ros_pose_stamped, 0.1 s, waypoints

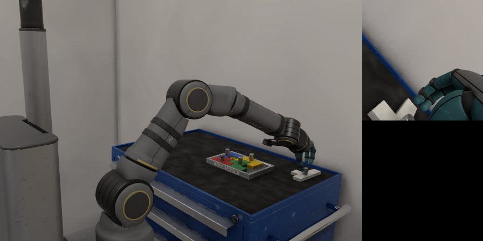R 668 -82 48, 35 3 -94, 93 8 35, 28, tips 13 19 105, 20 59 105, 5 60 106. Base. Camera -323 -623 437, 64 73 -24, 76 -65 3
pose: {position: {x: 0.6683, y: -0.0817, z: 0.0481}, orientation: {x: 0.666, y: 0.724, z: 0.131, w: 0.121}}
gripper: {position: 0.0277}
thumb: {thumb_x: 0.0127, thumb_y: 0.0190, thumb_z: 0.1047}
index: {index_x: 0.0196, index_y: 0.0592, index_z: 0.1052}
middle: {middle_x: 0.0054, middle_y: 0.0595, middle_z: 0.1056}
base: {forward: 0.0000, left: 0.0000, turn_left: 0.000}

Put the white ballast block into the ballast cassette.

pose: {position: {x: 0.6683, y: -0.0817, z: 0.0321}, orientation: {x: 0.666, y: 0.724, z: 0.130, w: 0.121}}
gripper: {position: 0.0237}
thumb: {thumb_x: 0.0126, thumb_y: 0.0230, thumb_z: 0.1047}
index: {index_x: 0.0196, index_y: 0.0572, index_z: 0.1052}
middle: {middle_x: 0.0054, middle_y: 0.0555, middle_z: 0.1056}
base: {forward: 0.0000, left: -0.0004, turn_left: 0.000}
